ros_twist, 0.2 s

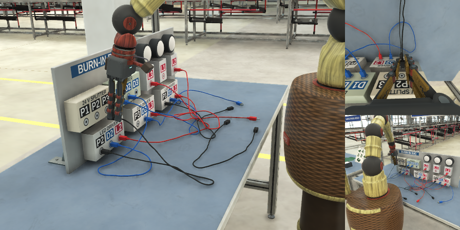R 745 86 175, 20 -7 -98, 37 93 1, 14. Camera 572 1162 558, 1 -94 -35, -100 1 -4

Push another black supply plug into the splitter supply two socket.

twist: {linear: {x: 0.048, y: -0.021, z: -0.004}, angular: {x: -0.03, y: 0.00, z: -0.03}}
gripper: {position: 0.000}
